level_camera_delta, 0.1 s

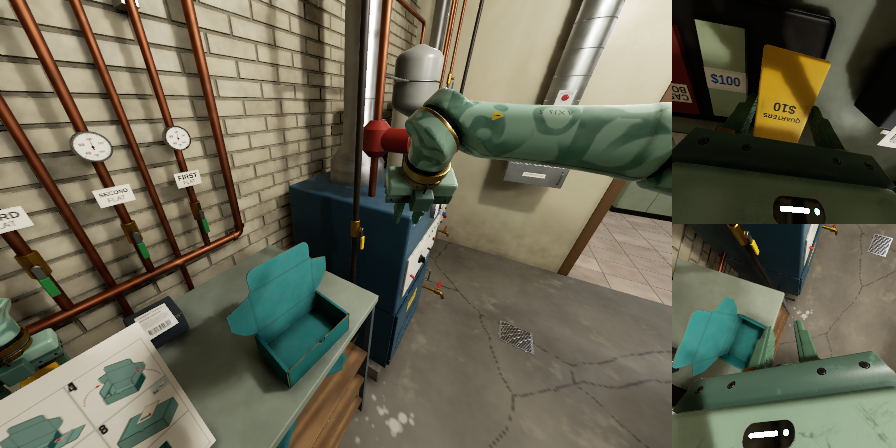R 150 211 427, 4 88 48, 100 -1 -8, 28. L -631 542 263, -1 100 0, 62 0 78, 70. Base. Head 5 28. Camera 1477, 0 47 88, 100 0 0

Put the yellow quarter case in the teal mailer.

R501500499500500500500 L507432503500501500494 B500500500
